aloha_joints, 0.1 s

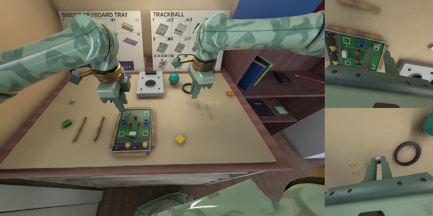R joints 127 52 -107 115 133 -102 10, 486 -233 53, 0 0 -100, 99 -13 0, 12. L joints 106 20 -80 101 136 -124 19, 493 47 64, 0 0 -100, 97 -26 0, 27. Torso joints 188. Base. Head -16 51. Camera 210 -21 363, 60 -17 -78, -27 -96 0
[1.856, 0.353, -1.400, 1.763, 2.367, -2.164, 0.338, 0.25, 2.214, 0.906, -1.867, 2.014, 2.320, -1.775, 0.180, 0.11, 0.188, 0.000, 0.000, 0.000, -0.277, 0.893]

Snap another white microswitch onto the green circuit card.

[1.842, 0.308, -1.361, 1.599, 2.366, -2.223, 0.153, 0.25, 2.225, 0.773, -1.858, 2.008, 2.345, -1.737, 0.304, 0.00, 0.188, 0.000, 0.000, 0.000, -0.277, 0.893]
